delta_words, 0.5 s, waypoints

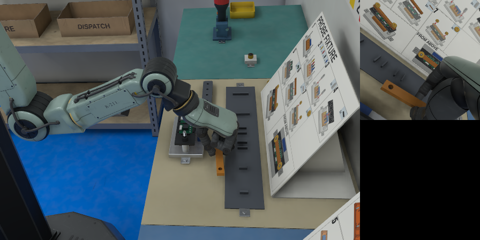R 43 725 785, 0 100 0, 100 0 -9, 4, tips 19 40 148, 22 71 150, 8 54 76, -13 51 67. Camera 771, -5 62 78, 100 8 0

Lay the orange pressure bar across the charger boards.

R left 17 up 23 away 29 tipaway 0 close 4t502512497i501489496m500499501r500500500
